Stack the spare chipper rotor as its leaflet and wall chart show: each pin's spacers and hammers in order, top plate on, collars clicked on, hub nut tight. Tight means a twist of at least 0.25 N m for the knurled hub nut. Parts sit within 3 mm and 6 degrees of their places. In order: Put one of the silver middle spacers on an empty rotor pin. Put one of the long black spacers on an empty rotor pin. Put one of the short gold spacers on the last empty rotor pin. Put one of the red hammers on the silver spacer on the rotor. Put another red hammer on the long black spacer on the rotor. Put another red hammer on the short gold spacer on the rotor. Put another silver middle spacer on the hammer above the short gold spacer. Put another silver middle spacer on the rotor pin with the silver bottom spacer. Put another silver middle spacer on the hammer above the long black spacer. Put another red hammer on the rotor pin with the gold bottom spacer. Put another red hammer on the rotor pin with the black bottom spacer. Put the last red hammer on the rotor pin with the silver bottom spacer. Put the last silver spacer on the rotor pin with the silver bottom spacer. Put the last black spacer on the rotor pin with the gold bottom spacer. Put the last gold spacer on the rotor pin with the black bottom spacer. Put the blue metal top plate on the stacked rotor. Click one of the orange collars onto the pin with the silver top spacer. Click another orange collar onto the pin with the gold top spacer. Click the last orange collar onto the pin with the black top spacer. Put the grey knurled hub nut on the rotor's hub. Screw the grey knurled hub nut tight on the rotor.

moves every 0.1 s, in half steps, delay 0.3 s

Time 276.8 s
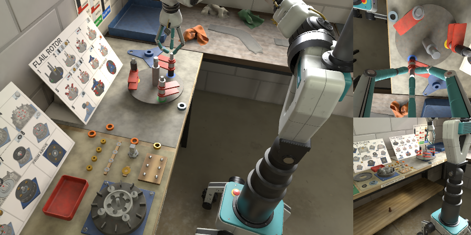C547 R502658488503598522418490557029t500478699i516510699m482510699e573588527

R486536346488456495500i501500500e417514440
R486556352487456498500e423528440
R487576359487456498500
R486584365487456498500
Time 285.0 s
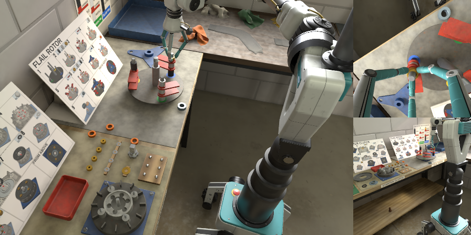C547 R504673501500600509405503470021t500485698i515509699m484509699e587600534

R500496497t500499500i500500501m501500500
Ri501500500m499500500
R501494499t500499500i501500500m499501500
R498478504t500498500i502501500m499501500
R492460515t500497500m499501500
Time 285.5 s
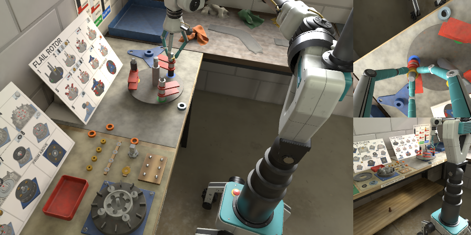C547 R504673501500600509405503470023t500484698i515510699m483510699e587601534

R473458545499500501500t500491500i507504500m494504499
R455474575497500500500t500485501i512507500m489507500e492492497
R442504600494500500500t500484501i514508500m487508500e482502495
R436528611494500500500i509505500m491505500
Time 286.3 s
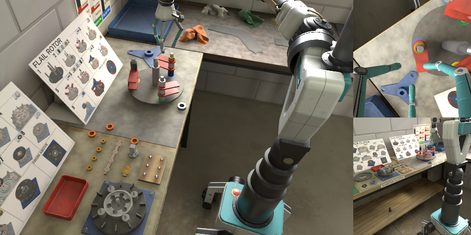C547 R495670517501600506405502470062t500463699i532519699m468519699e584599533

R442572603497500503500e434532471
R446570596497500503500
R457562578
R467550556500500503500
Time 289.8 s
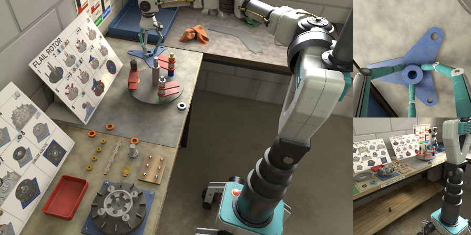C547 R475703553500600500405500470044t500473699i526515699m476514699e562615523

R502468493
R502446493t500533487m544475479e497476500
R503412489i454474478
R507376481i454473478m545475478
R509356465
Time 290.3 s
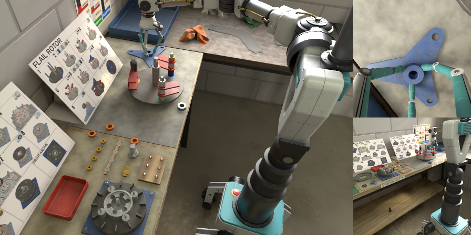C547 R475702552500600500405500469040t500476698i525515699m476513699e562615523

R511348447e518442508
R515358427e519444507
R518372409t500532488m546477478e521446505
R522386392e521458505
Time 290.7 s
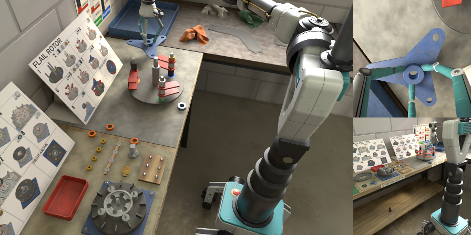C547 R475683549499600500405500470040t500477698i525515699m476513699e565607525

R525400381e520464504
R526414370e513468502
R526426364e507466496
R528442357e500472494
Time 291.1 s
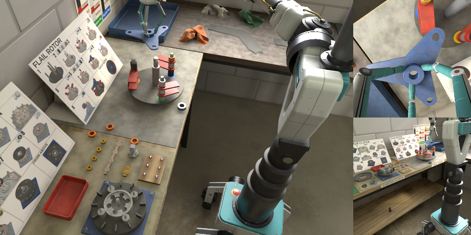C547 R478663534499600500405499470040t500477698i525515699m477513699e570598527

R531456354t500531489i453473477m546478478e497480494
R530472353e493486493
R530482353e485488489
R526498373e482494489
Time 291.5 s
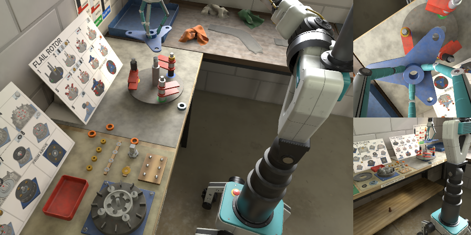C547 R482652511499600501405500470040t500477697i525515699m477513699e573592527

R520514405i452475477e485500492
R513518443
R507512472
hold
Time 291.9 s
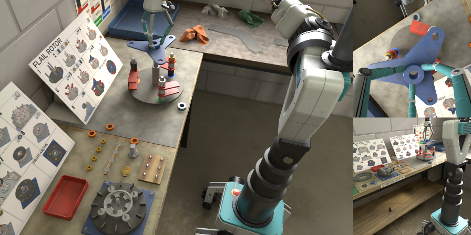C547 R487651488499600501405500470040t500477698i526514699m477514699e570589525

Rt500530489m547479477
hold
hold
R506500500500498506500i453476477
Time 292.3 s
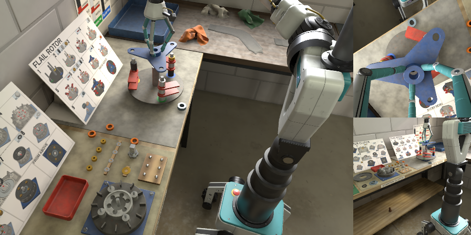C547 R488654483500600500405500470040t500477697i525515699m477514699e569590525

R508508500498496510500
R510516502498496510500
R508518500498498507500
R503520497
R503522495
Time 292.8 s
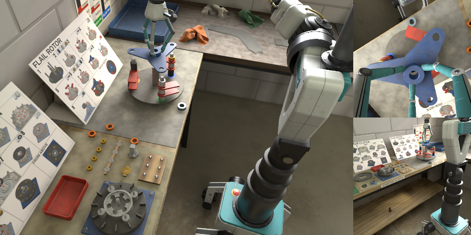C547 R488656483498600500405498469040t500477697i525515699m477514699e571591526

R502530496t500529490i452476477m548480477
R503538497
R503536497
R503526497
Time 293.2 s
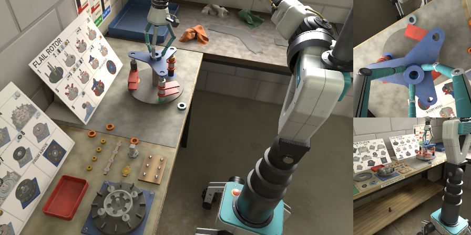C547 R488660484495600499405495468040t500477697i525515699m477514699e573594528

hold
hold
hold
hold
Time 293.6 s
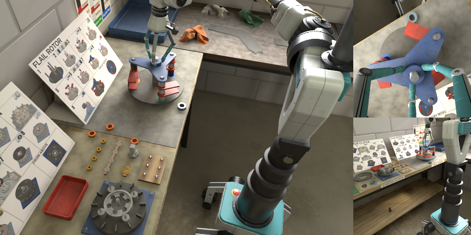C547 R488668484495600499405495468040t500478698i525515699m477514699e573597528

hold
R500500497t500520494i465483486m535485486
R500498497t500506498i489495497m511496497
Rt500499500i501500500m499500500
R502494496t500499500i501500500m499501500
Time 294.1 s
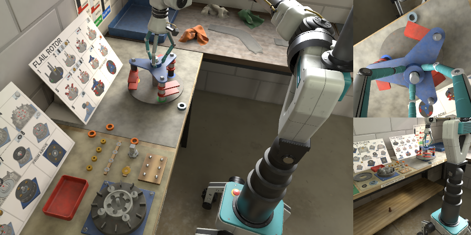C547 R488668484495600499405495468040t500478697i525515699m477514699e573598528

R500474494t500499500i501501500m499501500e501486499
R495452486t500498500i501501500m499501500
R473440457t500492500i505503500m495503500
R450452426500500497500t500488501i506503500m493504500
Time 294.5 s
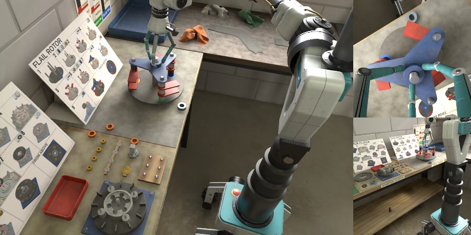C547 R488668484495600499405495468045t500475698i528516699m474515699e573598528

R430488401i504502500m494503500e404486438
R423528389e398504430
R423558387501500499500e398520425
R423572389501500499500e402530421
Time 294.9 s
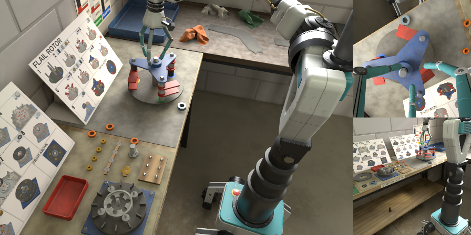C547 R483660476495600499405495468061t500464699i533519699m469519699e567593525

R424576391e406536415
R425578392501500499500e409542407
R425580392e414546400
R425578392500500500500e422544395
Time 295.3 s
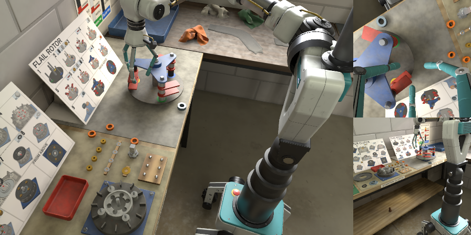C547 R469669457497600499405497468064t500462699i533519699m467519699e549595511

R428578393500500500500
R429576397500500500500
R441568413500500500500
R455554435
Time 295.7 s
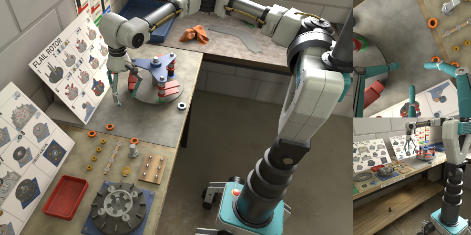C547 R456683439499600500405499468064t500462699i533519699m467519699e534601494

R477532462
hold
hold
hold
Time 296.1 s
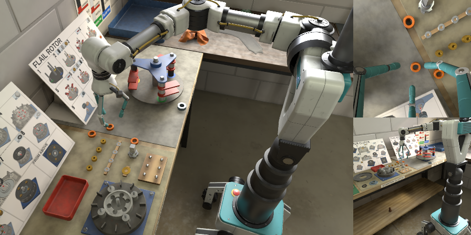C547 R446695425500600500405500468064t500462699i533519699m467519699e524610476

hold
hold
R500516497t500504500i496498500m504497500
R500532497
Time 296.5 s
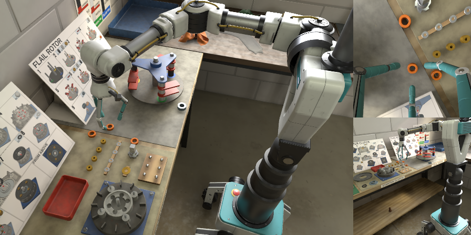C547 R446696424500600500405500468064t500462699i533519699m467519699e523611474

R500546497501500499500t500504500i496498500m504498500
R500542497t500504500i496497500m504498500e496522487
R501528499m504498500e498512491
Ri497498499m504498499
Rt500514497i483490495m517490495
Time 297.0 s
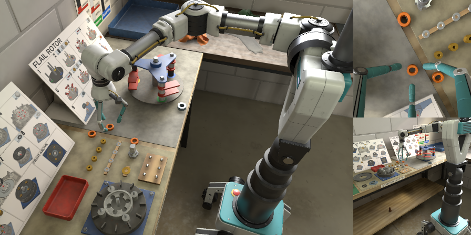C547 R445701424500600500405500468055t500466699i529518699m471517699e523614473

Rt500501500i498499500m502499500
Rt500510498i488493497m511493497
Rt500494502i509505503m491505503
Ri508504502
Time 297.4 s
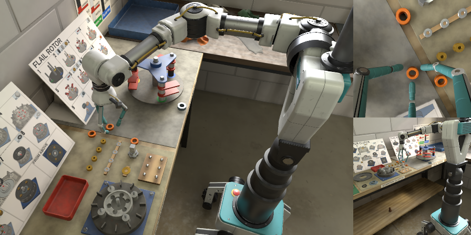C547 R445704424500600500405500468037t500474698i521512697m480512697e523615472

Rt500492502i509506503m490506503
Rt500498500i502502500m497502500
R500500497
Rm501500500
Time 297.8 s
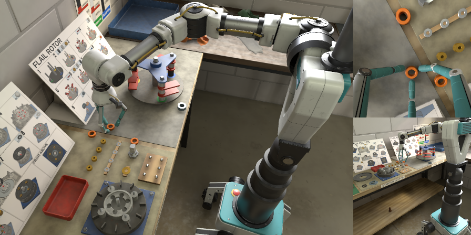C547 R445704424500600500405500468041t500473699i523513699m477513699e523615472

hold
hold
Rt500502501i499499501m503498500
Rt500507501i494496501m507496500
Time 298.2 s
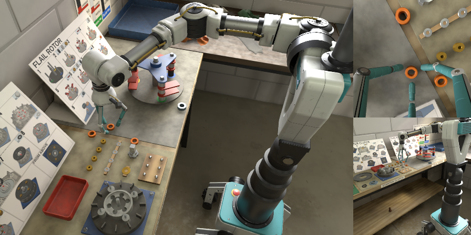C547 R445705424500600500405500468047t500471699i525515699m474515700e523615472

R501500499t500512500i490494500m511494500
Rt500503499i498499499m502499499
Rt500509497i489494496m511494496
Rt500518494i477487491m523487491
Rt500528490i466480485m534480485
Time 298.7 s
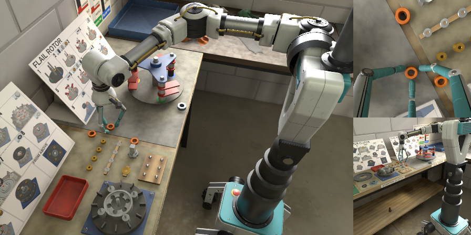C547 R445705424500600500405500468031t500478700i519511700m482511700e523615472

R503496497t500527490i465480484m534481484
R503490497i465479483
R504478499
R508460503
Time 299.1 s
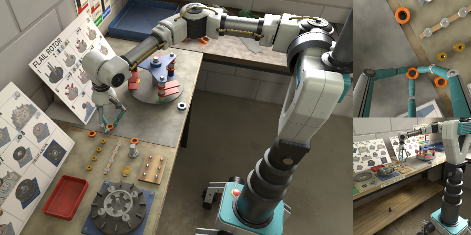C547 R445705424500600500405500468022t500483698i516510698m486508698e523615472

R518442511
R540422526
R566410543e538442584
R587406559
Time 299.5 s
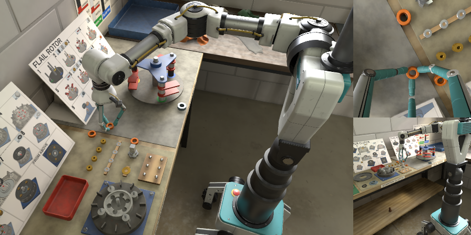C547 R446702425500600500405500468022t500484698i516510698m486508698e523614473

R601408568m534483484
R607412571
R605414572
R605414572
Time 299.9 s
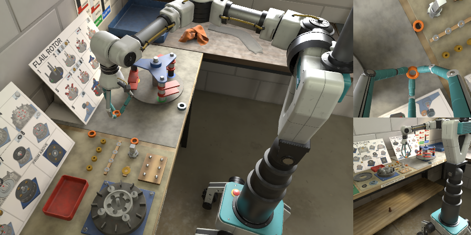C547 R454688431499600500405499468022t500484698i516510698m486508698e529605486

R606414571e590454589
R608420573
R605430570
R590460559
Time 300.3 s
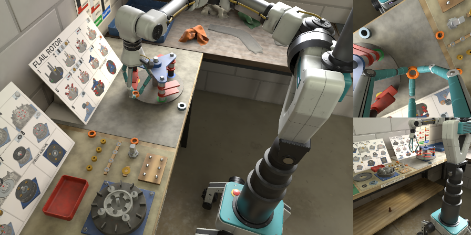C547 R472674444499600500405499468022t500484698i517510698m486508698e542597505

R567486545
R538500525i464479483m534484484
R518500508
hold
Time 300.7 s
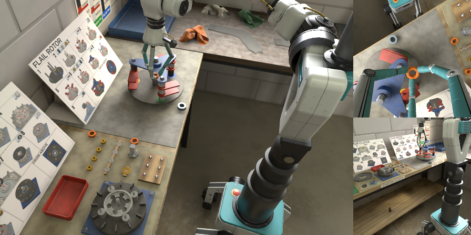C547 R490662456499600500405499468022t500484698i517510698m486508698e558591518

hold
hold
R501510501
R503522503499500501500
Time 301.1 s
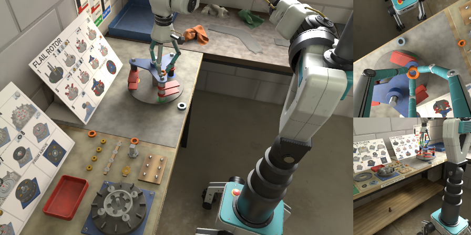C547 R495662460500600500405500468022t500484698i517510699m487509698e563592521

R503530503
R503530500
R501526499
R502522496
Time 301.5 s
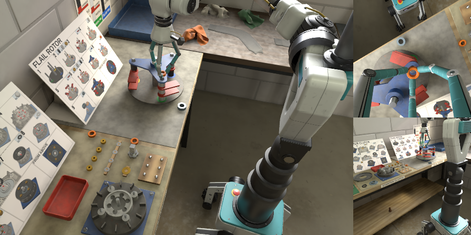C547 R495664460500600500405500468022t500484698i517510699m487509698e563592522

R502514496
Rt500524491i464480483m534484484
hold
hold
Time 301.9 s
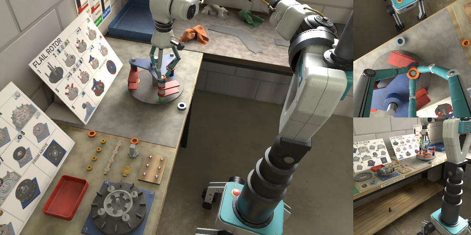C547 R495669460500600499405499468022t500484698i517510699m487509698e563595522

R500500497
R500494497
hold
hold
hold
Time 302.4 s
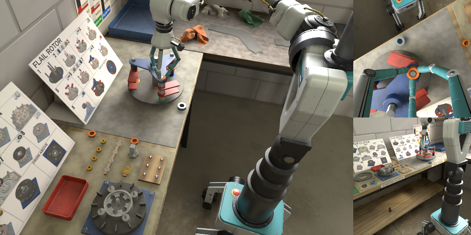C547 R495669460499600499405499468022t500484698i517510699m487509698e563595522

Rt501524491i463480482
Rt500518494i471485488m527488489
Rt500506498i490495497m509496497
R503498497t500499500i501500500m499500500
Rt500499500i501500500m499501500
Rt500499500i501501500m499501500
Rt500498500i501501500m499501500
R500494497t500494500i505503500m494503500
R499474493t500491501i507503500m492504500
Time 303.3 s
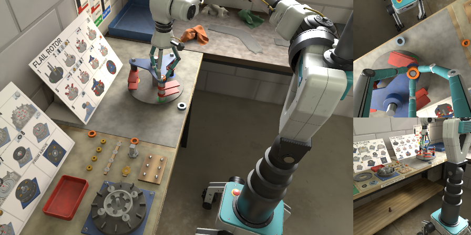C547 R495669460499600499405499468027t500482698i519511699m484510699e563595522

R495458483500502500500i504502500m493503500
R481468452500512500500t500496501
R466498417500522500500t500498500
R454534394500530500500m499500500e419504436
R450558384500532500500t500499500
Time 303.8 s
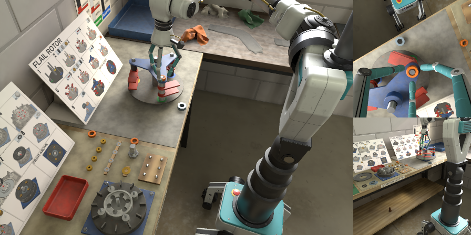C547 R495666460499600499405499468043t500473699i525514699m477514699e563594522

R451568383500534500500
R453574384500534500500
R450574384500534500500
R451576385501532501500e426538405
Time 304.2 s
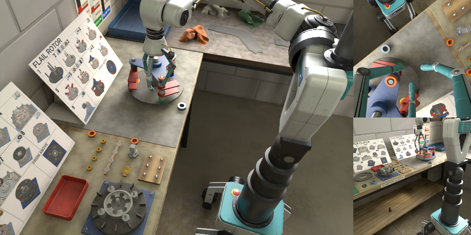C547 R488669445500600500402500483045t500471699i525515699m475514699e550594512

R454576386501534501500
R455572393500534503500
R465566413499526501500
R475554439
